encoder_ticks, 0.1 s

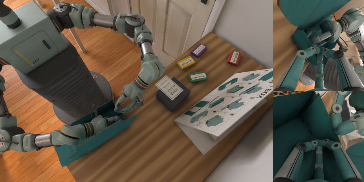R joints 73 19 -72 80 -98 54 -164, 601 97 15, 19 82 -55, 90 9 43, 0, tips 0 -3 145, 4 5 145, -4 6 147. L joints 85 42 -81 74 -67 82 -93, 573 120 76, -4 -83 -55, -3 -55 84, 1, tips 0 11 147, 6 2 145, -7 2 144. Torso joints 203. Base. Camera 854 57 804, -37 23 -90, 65 76 -7
2877,2266,1226,2954,929,2658,180,0,0,-3,145,4,5,145,-4,6,147,3013,2523,1129,2889,1285,2976,989,1,0,11,147,6,2,145,-7,2,144,203,0,0,2048

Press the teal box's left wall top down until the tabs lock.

2870,2255,1214,2934,928,2666,172,39,0,21,128,-25,-14,118,28,-16,115,2997,2518,1124,2878,1280,2971,978,0,0,6,144,3,-5,145,-3,-2,144,202,0,0,2048
